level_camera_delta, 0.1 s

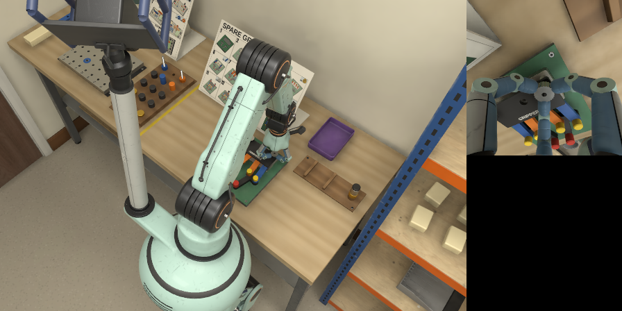R 151 1277 846, 0 100 0, -21 0 -98, 20, tips 0 -18 132, 16 9 132, -16 9 132. Base. Camera 1322, 0 83 55, 100 0 0

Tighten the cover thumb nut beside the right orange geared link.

R500500500500500500499t500499500i501500500m500500500 B500500500
